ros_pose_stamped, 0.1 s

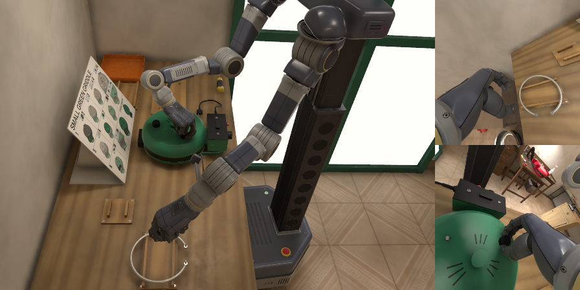R 413 28 121, 0 1 -100, -85 52 1, 18, tips 14 29 124, 25 62 125, 7 63 126, -10 43 56, -22 41 51. L 500 504 208, 0 0 -100, -99 -16 0, 42, tips 15 -18 124, 23 -75 126, 6 -75 125, -10 -40 66, -21 -39 60. Base. Camera 548 1085 1092, -18 -70 -69, -98 17 8
right_pose: {position: {x: 0.4131, y: 0.0280, z: 0.1212}, orientation: {x: 0.489, y: -0.872, z: -0.004, w: 0.000}}
right_gripper: {position: 0.0184}
right_thumb: {thumb_x: 0.0138, thumb_y: 0.0290, thumb_z: 0.1241}
right_index: {index_x: 0.0249, index_y: 0.0622, index_z: 0.1252}
right_middle: {middle_x: 0.0066, middle_y: 0.0627, middle_z: 0.1256}
right_ring: {ring_x: -0.0102, ring_y: 0.0428, ring_z: 0.0560}
right_little: {little_x: -0.0218, little_y: 0.0415, little_z: 0.0507}
left_pose: {position: {x: 0.5004, y: 0.5039, z: 0.2079}, orientation: {x: 0.761, y: -0.649, z: 0.001, w: 0.002}}
left_gripper: {position: 0.0417}
left_thumb: {thumb_x: 0.0145, thumb_y: -0.0184, thumb_z: 0.1245}
left_index: {index_x: 0.0233, index_y: -0.0754, index_z: 0.1257}
left_middle: {middle_x: 0.0058, middle_y: -0.0747, middle_z: 0.1251}
left_ring: {ring_x: -0.0097, ring_y: -0.0400, ring_z: 0.0662}
left_little: {little_x: -0.0215, little_y: -0.0394, little_z: 0.0596}
base: {forward: 0.0000, left: 0.0000, turn_left: 0.000}

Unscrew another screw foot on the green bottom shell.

right_pose: {position: {x: 0.4132, y: 0.0269, z: 0.1216}, orientation: {x: 0.474, y: -0.881, z: 0.002, w: 0.000}}
right_gripper: {position: 0.0051}
right_thumb: {thumb_x: 0.0138, thumb_y: 0.0300, thumb_z: 0.1240}
right_index: {index_x: 0.0249, index_y: 0.0612, index_z: 0.1252}
right_middle: {middle_x: 0.0066, middle_y: 0.0617, middle_z: 0.1256}
right_ring: {ring_x: -0.0104, ring_y: 0.0426, ring_z: 0.0561}
right_little: {little_x: -0.0214, little_y: 0.0415, little_z: 0.0507}
left_pose: {position: {x: 0.5002, y: 0.5037, z: 0.2081}, orientation: {x: 0.761, y: -0.649, z: 0.001, w: 0.001}}
left_gripper: {position: 0.0420}
left_thumb: {thumb_x: 0.0147, thumb_y: -0.0182, thumb_z: 0.1245}
left_index: {index_x: 0.0233, index_y: -0.0756, index_z: 0.1257}
left_middle: {middle_x: 0.0058, middle_y: -0.0749, middle_z: 0.1251}
left_ring: {ring_x: -0.0097, ring_y: -0.0402, ring_z: 0.0665}
left_little: {little_x: -0.0210, little_y: -0.0391, little_z: 0.0589}
base: {forward: 0.0001, left: -0.0001, turn_left: 0.000}
